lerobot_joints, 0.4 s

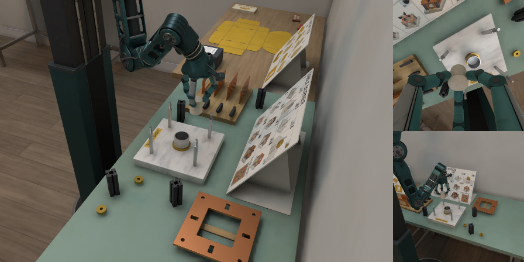R joints 31 2 133 39 -109 139, 363 -89 198, 1 2 -100, -84 -54 -2, 35, tips 0 -25 152, 22 12 152, -23 13 152. Torso joints 811. Base. Camera 626 -935 768, -23 75 -62, 94 33 5
{"j1.pos": 30.7, "j2.pos": 2.2, "j3.pos": 133.3, "j4.pos": 38.6, "j5.pos": -109.5, "j6.pos": 138.9, "grip.pos": 24, "thumb_x.pos": 0.0, "thumb_y.pos": -25.5, "thumb_z.pos": 152.0, "index_x.pos": 21.6, "index_y.pos": 12.5, "index_z.pos": 152.1, "middle_x.pos": -23.2, "middle_y.pos": 13.4, "middle_z.pos": 151.9, "t1.pos": 811.0, "forward.pos": 0.0, "left.pos": 0.0, "turn_left.pos": 0.0}

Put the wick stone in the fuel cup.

{"j1.pos": 40.7, "j2.pos": -4.7, "j3.pos": 126.8, "j4.pos": 35.3, "j5.pos": -98.0, "j6.pos": 131.7, "grip.pos": 14, "thumb_x.pos": 0.0, "thumb_y.pos": -9.7, "thumb_z.pos": 145.2, "index_x.pos": 1.8, "index_y.pos": 0.6, "index_z.pos": 142.1, "middle_x.pos": -4.4, "middle_y.pos": 1.5, "middle_z.pos": 142.9, "t1.pos": 811.0, "forward.pos": 0.0, "left.pos": 0.0, "turn_left.pos": 0.0}
